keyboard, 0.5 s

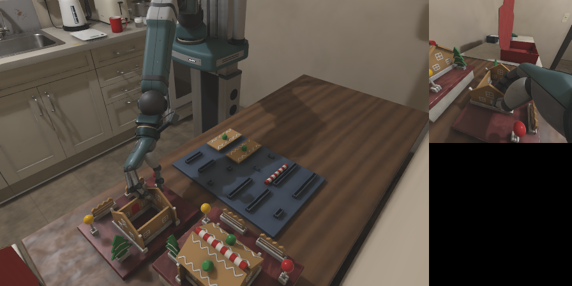R -153 515 472, 42 78 -47, -70 -5 -71, 21, tips 15 29 124, 24 65 125, 7 65 125. Base. Camera 1456, 0 61 79, 100 0 0

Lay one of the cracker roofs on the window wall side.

> d1 r23 w1 z6 thumb 0 -5 0 index 0 5 0 middle 0 5 0
